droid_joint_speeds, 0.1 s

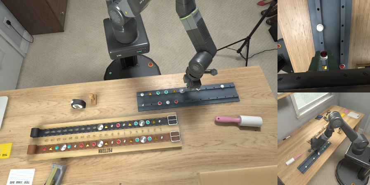R joints -40 50 88 0 42 -44, 489 271 72, 0 0 -100, 99 -12 0, 17. Torso joints 450. Base. Camera 870 -47 928, -43 5 -90, 21 98 -5

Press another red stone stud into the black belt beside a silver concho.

[0.44, -0.20, 0.24, 0.00, -0.04, -0.44, 1.00, 0.000, 0.000, 0.000, 0.00]
